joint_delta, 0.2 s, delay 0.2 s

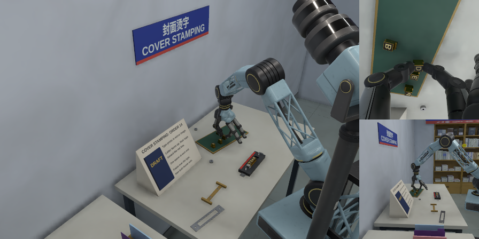R joints -20 36 -29 98 18 55 139, 731 -19 54, -6 -3 -100, -90 -43 7, 13, tips 0 -20 175, 30 112 167, 0 16 178, -30 112 167. Torso joints 404. Base. Camera -398 897 1067, 74 -41 -53, -49 -87 -2

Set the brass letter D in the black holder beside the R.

R475413472586473501506487t500508497i500487508m500487495r500487508 B500500500
